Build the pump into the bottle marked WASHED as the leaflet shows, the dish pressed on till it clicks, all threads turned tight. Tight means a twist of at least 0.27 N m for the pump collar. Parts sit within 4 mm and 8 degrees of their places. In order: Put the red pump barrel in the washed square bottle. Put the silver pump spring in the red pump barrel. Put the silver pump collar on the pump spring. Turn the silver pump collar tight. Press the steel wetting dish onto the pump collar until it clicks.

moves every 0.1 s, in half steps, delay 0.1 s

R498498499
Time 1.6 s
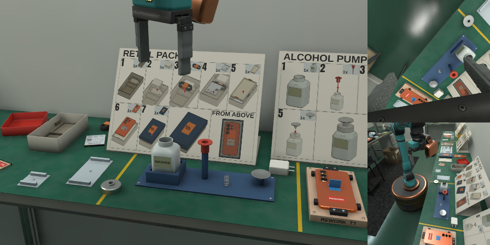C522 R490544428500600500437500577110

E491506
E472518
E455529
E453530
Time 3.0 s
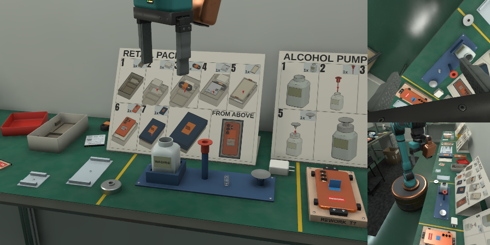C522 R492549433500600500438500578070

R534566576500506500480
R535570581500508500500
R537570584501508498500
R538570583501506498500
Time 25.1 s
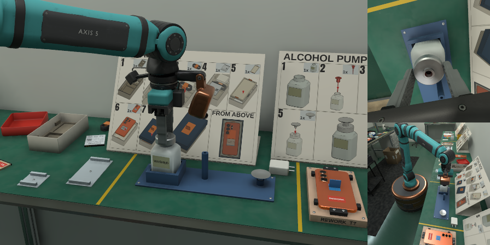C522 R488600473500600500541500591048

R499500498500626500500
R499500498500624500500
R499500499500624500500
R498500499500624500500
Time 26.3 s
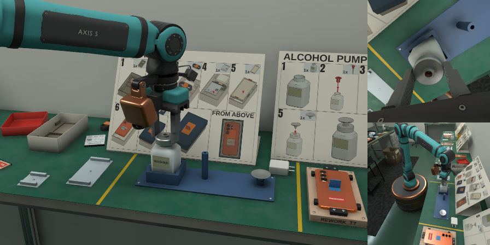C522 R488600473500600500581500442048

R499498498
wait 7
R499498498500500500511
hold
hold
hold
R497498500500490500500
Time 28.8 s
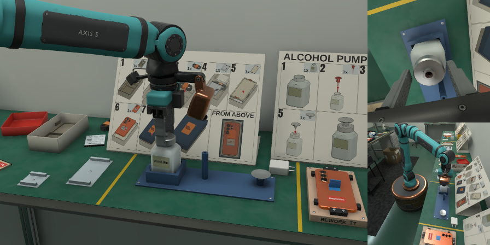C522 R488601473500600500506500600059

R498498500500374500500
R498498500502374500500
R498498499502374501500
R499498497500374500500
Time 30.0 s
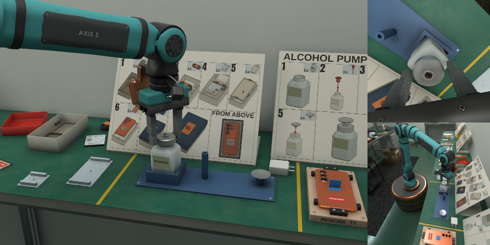C522 R488601473500600500433500425059

R499498499500376500500
R500498500500376500500
R499498498500374500500
R500498498500384500500
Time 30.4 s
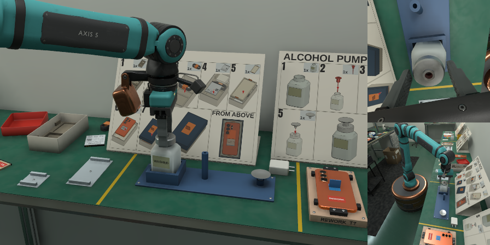C522 R488601473500600500509500400059

R498498498500424500500
R498498499500466500500
hold
hold
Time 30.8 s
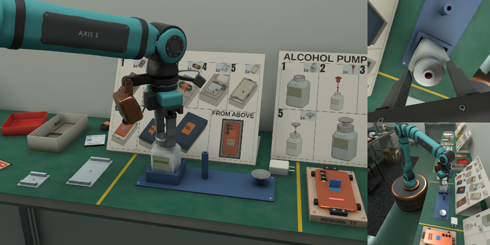C522 R488601473500600500542500409059

R498496499500502500460
R498496499500502500460
R498498499500500500460
R498498499500500500490
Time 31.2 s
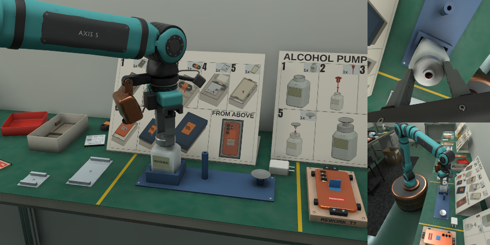C522 R488601473500600500541500409048

R498498499500500500490
R498498499500528500490
R498498499500574500500
R498498499500610500500
R500498498500624500500
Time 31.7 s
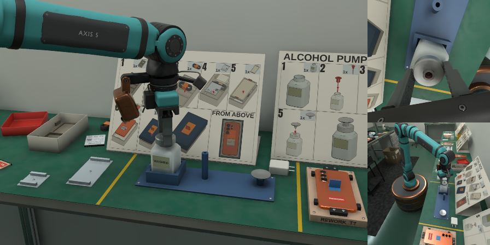C522 R487601473500600500504500400048

R500498498500626500500
R500498498500626500500
R499498498500626500500
R499498498500626500500
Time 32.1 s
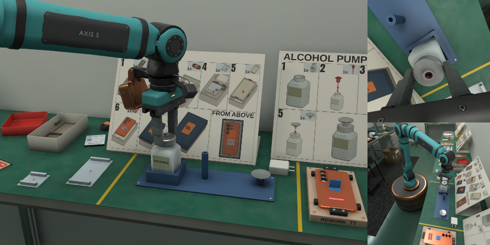C522 R488601473500600500430500429048

R499498499500626500500
R498498499500626500500
R498498499500626500500
R498498498500626500500
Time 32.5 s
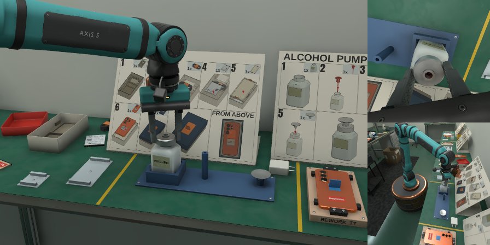C522 R488601473500600500400500503048

R498498498500626500500
R498498499500626500500
R497498499499626498500
R497498500499626498500
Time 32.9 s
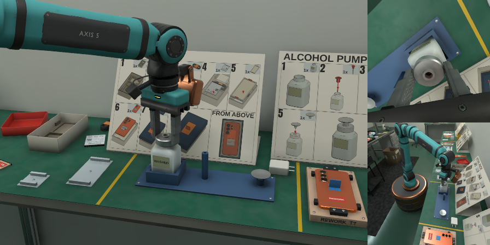C522 R488601473500600500434500576048

R498498499500626500500
R498498499500626500500
R498498499500626500500
R498498500500626500500
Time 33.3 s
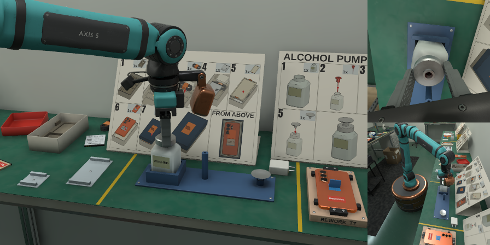C522 R488602473500600500511500599048

R498498498500626500500
R497498499500628500500
R497498499500628500500
R499498499500626500500
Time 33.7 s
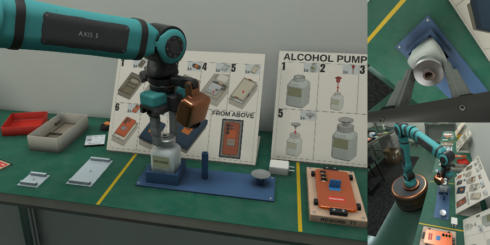C522 R488602473500600500586500551048

R498498499500626500500
R500498500500626500500
R500498500500626500500
R500498500500626500500
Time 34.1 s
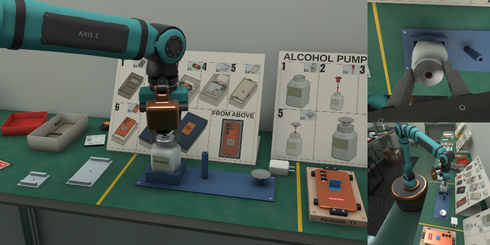C522 R488602473500600500596500471048

R500498498500598500500
R499498498500554500500
hold
hold
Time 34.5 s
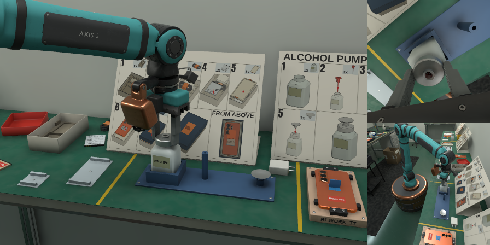C522 R488602473500600500581500441048

hold
R499498498500500500510
hold
hold
hold
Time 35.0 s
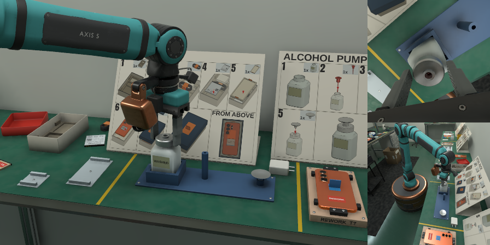C522 R488602473500600500581500441058

R497498500500490500500
R497498500500450500500
R499498498502408499500
R499498498502380499500
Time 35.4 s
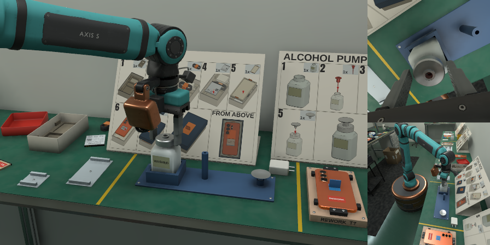C522 R488602473500600500594500466058

R499496498500374500500
R498496500500374500500
R498498500500374500500
R498498499501374498500
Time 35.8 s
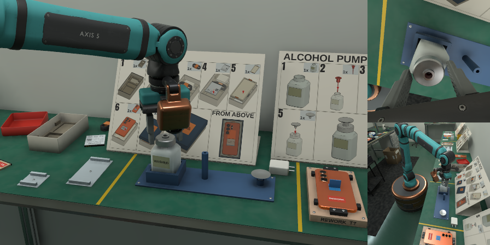C522 R488602473499600500589501546058

R499498497501374498500
R498498499501374498500
R499498498500374500500
R497498499500374500500
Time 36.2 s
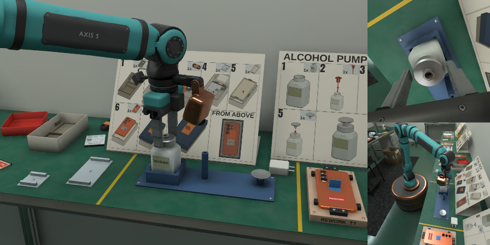C522 R488602473500600500517500599058

R499496498500374500500
R500496498502374500500
R498498498502384500500
R498498499500424500500
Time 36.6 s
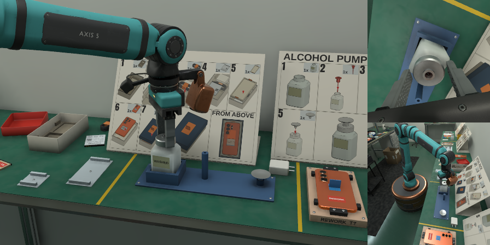C522 R488602473500600500449500586058

hold
hold
hold
R498498499500500500460
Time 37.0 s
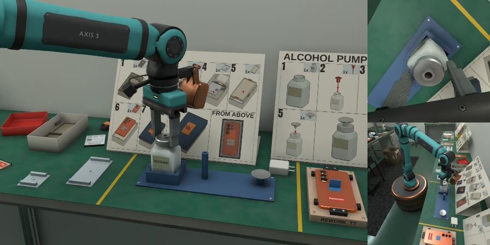C522 R488602473500600500437500578058

R498498499500500500460
R498498499500500500460
R498498499500500500490
R498498499501510498490
R498498499501548498490
